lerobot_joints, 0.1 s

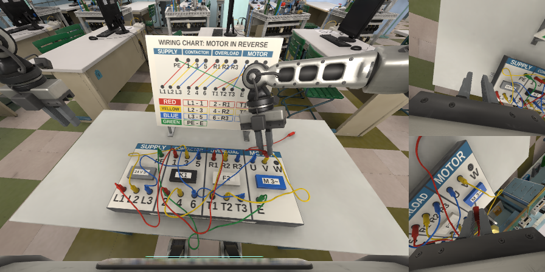R joints 98 33 -110 96 -62 102 -88, 343 -181 164, -56 -22 -80, -37 -79 48, 12. L joints 104 75 -99 101 -86 94 -154, 411 401 217, 0 0 -100, 1 -100 0, 21. Torso joints 432. Base. Head 0 50. Camera 117 0 500, 64 0 -77, 0 -100 0
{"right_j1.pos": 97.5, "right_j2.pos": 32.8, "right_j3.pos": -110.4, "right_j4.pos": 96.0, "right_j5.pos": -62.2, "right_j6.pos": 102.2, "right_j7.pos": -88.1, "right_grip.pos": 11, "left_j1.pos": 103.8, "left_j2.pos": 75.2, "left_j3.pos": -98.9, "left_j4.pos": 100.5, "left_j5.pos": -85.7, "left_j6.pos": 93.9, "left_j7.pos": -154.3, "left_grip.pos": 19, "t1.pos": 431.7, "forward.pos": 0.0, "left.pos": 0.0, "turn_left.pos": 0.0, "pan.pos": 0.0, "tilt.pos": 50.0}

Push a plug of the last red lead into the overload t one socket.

{"right_j1.pos": 93.1, "right_j2.pos": 28.0, "right_j3.pos": -105.2, "right_j4.pos": 95.0, "right_j5.pos": -57.3, "right_j6.pos": 99.7, "right_j7.pos": -92.1, "right_grip.pos": 6, "left_j1.pos": 103.8, "left_j2.pos": 75.3, "left_j3.pos": -98.9, "left_j4.pos": 100.5, "left_j5.pos": -85.7, "left_j6.pos": 93.9, "left_j7.pos": -154.3, "left_grip.pos": 19, "t1.pos": 431.7, "forward.pos": -0.2, "left.pos": 0.0, "turn_left.pos": 0.0, "pan.pos": -0.1, "tilt.pos": 50.0}
